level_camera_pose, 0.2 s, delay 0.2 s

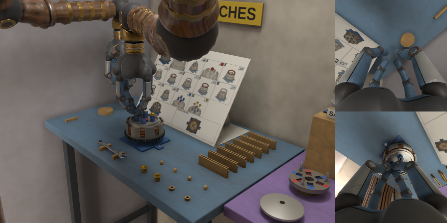R -97 374 979, 0 100 -1, 68 -1 -73, 7, tips 0 -13 177, 14 -1 178, 0 13 178, -13 -1 177. L -167 374 1233, 0 100 0, -79 0 -62, 26, tips 0 23 179, 23 0 179, 0 -23 179, -23 0 179. Base. Camera 1307, 0 36 93, 100 -1 0
R476594495500600499568499427007t500500500i500500500m500500500r500500500 L458593558500600500421500438026t500500500i500500500m500500500r500500500 B500500500

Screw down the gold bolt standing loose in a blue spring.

R476594495500600499584499445009t500497503i502501501m499499499r496501502 L458593558500600500421500438027
